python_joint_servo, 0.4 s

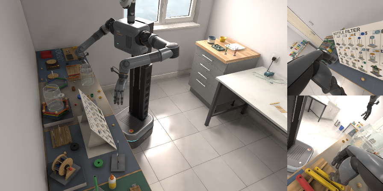R joints -38 56 7 114 96 -65 -86, 272 -376 45, 2 7 -100, 25 97 7, 20, tips 17 28 123, 25 66 125, 6 65 124, -13 40 67. L joints 50 91 -55 111 -122 67 -108, 544 340 272, 0 1 -100, -87 -50 0, 96, tips 17 13 122, 29 -106 123, 6 -107 125, -18 -107 121. Torso joints 771. Base. Camera 1332 1136 1143, -64 -47 -61, -63 78 6
right.servo_j([-0.661, 0.973, 0.125, 1.996, 1.679, -1.129, -1.506])
right.gripper.move(0.020)
right.move_thumb(0.017, 0.028, 0.123)
right.move_index(0.025, 0.066, 0.125)
right.move_middle(0.006, 0.065, 0.124)
right.move_ring(-0.013, 0.040, 0.067)
left.servo_j([0.879, 1.593, -0.953, 1.931, -2.123, 1.166, -1.885])
left.gripper.move(0.096)
left.move_thumb(0.017, 0.013, 0.122)
left.move_index(0.029, -0.106, 0.123)
left.move_middle(0.006, -0.107, 0.125)
left.move_ring(-0.018, -0.107, 0.121)
torso.move(0.771)
base.move(0.000, 0.000, 0.000)

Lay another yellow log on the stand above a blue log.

right.servo_j([-0.660, 0.982, 0.119, 1.998, 1.656, -1.121, -1.489])
right.move_ring(-0.013, 0.040, 0.066)
left.servo_j([0.879, 1.592, -0.953, 1.930, -2.123, 1.166, -1.886])
